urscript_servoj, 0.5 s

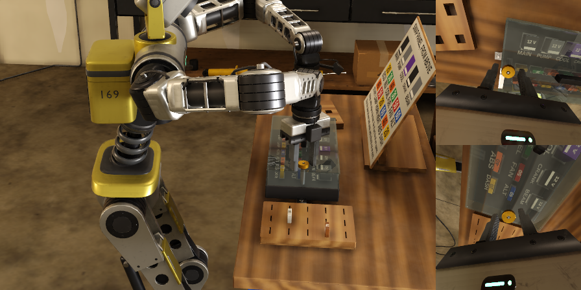R joints 113 41 -118 114 -79 72 130, 395 -159 95, 0 0 -100, 89 45 0, 42. L joints 100 35 -102 103 -83 82 -125, 434 120 96, 0 0 -100, -20 -98 0, 42. Torso joints 429. Base. Camera 160 -1653 913, 2 89 -46, 100 -2 0
servoj([1.9797, 0.7211, -2.0605, 1.9972, -1.3717, 1.2591, 2.2750]) # right
rq_move(158) # right
servoj([1.7459, 0.6031, -1.7857, 1.7927, -1.4543, 1.4279, -2.1818]) # left
rq_move(157) # left
set_torso([0.429])
set_base([0.000, 0.000, 0.0000])

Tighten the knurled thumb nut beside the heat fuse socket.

servoj([2.0715, 0.7557, -2.0297, 1.9966, -1.2804, 1.3377, 2.2134]) # right
servoj([1.8072, 0.6218, -1.7435, 1.7895, -1.3912, 1.4972, -2.2015]) # left
set_torso([0.430])
set_base([0.000, 0.000, 0.0004])
